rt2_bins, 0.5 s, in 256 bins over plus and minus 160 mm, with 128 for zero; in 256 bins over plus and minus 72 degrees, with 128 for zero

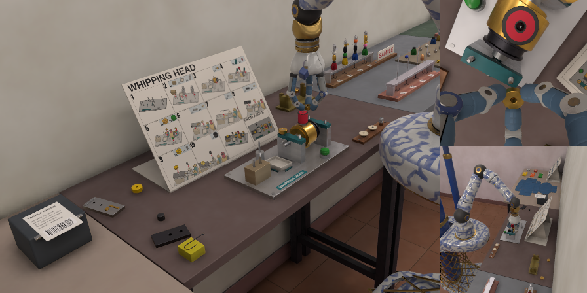R 421 113 113, 0 0 -100, 100 0 0, 17, tips 0 -17 146, 14 8 146, -14 8 146. Base. Camera -257 1056 581, 66 -60 -45, -70 -71 -9

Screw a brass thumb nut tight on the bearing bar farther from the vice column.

0 124 131 127 128 128 127 252 128 128 128 128 127 128 128 128 128 128 128 128
